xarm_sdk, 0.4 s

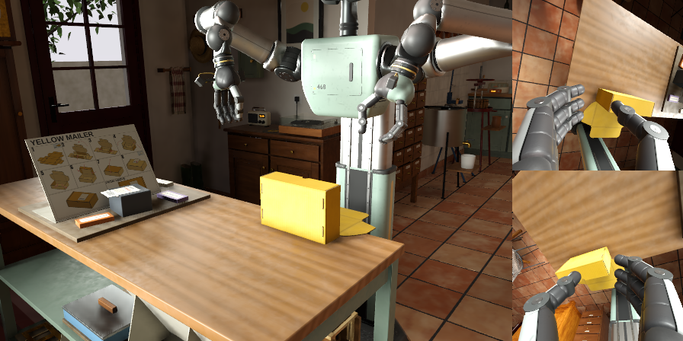R 518 -117 354, 0 20 -98, -34 -92 -19, 50, tips 0 -34 145, 23 33 147, 0 33 147, -23 33 147. L 465 310 336, 30 -28 -91, 13 -93 33, 40, tips 0 30 145, 23 -28 146, 0 -28 147, -23 -28 147. Base. Camera 1420 765 510, -72 -64 -25, -66 75 -3
right.set_servo_cartesian([517.8, -117.0, 354.0, -169.2, 4.2, -19.6])
right.set_gripper_position(336)
right.move_thumb(0.0, -34.4, 145.0)
right.move_index(23.0, 33.2, 146.7)
right.move_middle(0.0, 33.1, 146.5)
right.move_ring(-23.0, 33.4, 146.8)
left.set_servo_cartesian([465.2, 309.9, 336.0, 160.0, -14.0, 13.2])
left.set_gripper_position(270)
left.move_thumb(0.0, 29.6, 144.8)
left.move_index(23.0, -27.9, 146.5)
left.move_middle(0.0, -28.1, 146.8)
left.move_ring(-23.0, -28.4, 146.5)
base.move(0.0, 0.0, 0.0)

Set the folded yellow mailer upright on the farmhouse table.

right.set_servo_cartesian([518.3, -117.1, 353.9, -169.2, 4.2, -19.6])
right.set_gripper_position(340)
right.move_thumb(0.0, -34.0, 145.0)
right.move_index(23.0, 32.9, 146.1)
right.move_middle(0.0, 33.7, 146.1)
right.move_ring(-23.0, 33.4, 146.1)
left.set_servo_cartesian([444.0, 281.7, 307.8, 141.3, -6.0, 3.4])
left.set_gripper_position(269)
left.move_thumb(0.0, 29.6, 145.1)
left.move_index(23.0, -27.7, 146.5)
left.move_middle(0.0, -28.4, 146.8)
left.move_ring(-23.0, -28.2, 146.5)
base.move(0.0, 0.1, 0.0)
